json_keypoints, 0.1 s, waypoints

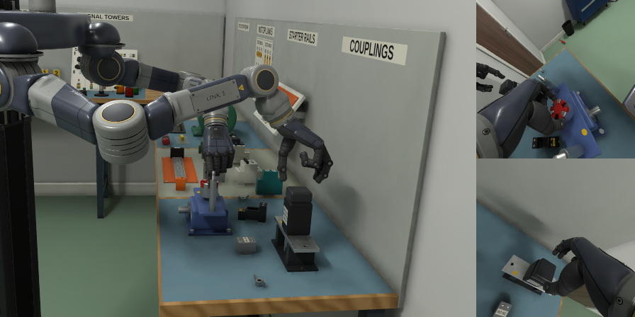R 677 -59 194, 0 0 -100, 94 33 0, 62, tips 15 8 124, 24 85 125, 6 85 125, -10 40 66, -21 39 60. L 444 54 120, -1 -1 -100, -35 94 -1, 25, tips 15 -19 124, 15 -74 125, 6 -45 63, -10 -43 56, -22 -42 51. Base. Camera 730 -1155 529, -17 95 -27, 98 19 5
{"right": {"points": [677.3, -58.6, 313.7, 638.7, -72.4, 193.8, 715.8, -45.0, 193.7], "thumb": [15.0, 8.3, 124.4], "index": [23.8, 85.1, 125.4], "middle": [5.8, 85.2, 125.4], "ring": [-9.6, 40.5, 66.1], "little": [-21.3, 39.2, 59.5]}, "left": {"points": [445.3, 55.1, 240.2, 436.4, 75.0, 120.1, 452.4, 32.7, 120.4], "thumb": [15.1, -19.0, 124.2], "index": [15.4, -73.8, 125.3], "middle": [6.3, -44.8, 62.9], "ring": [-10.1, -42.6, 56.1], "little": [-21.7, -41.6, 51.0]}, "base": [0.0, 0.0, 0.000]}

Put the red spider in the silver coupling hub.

{"right": {"points": [676.8, -57.9, 293.7, 638.7, -72.8, 173.7, 715.8, -44.6, 173.8], "thumb": [15.1, 8.0, 124.4], "index": [23.8, 85.6, 125.4], "ring": [-9.6, 40.5, 65.5], "little": [-21.1, 39.2, 60.3]}, "left": {"points": [445.4, 54.6, 239.6, 439.0, 67.9, 119.6, 449.9, 39.1, 119.7], "thumb": [15.0, -20.5, 123.7], "index": [15.4, -71.9, 124.8], "middle": [6.3, -44.3, 63.6], "ring": [-10.2, -42.8, 55.7], "little": [-21.0, -40.8, 51.7]}, "base": [0.0, -0.2, 0.000]}
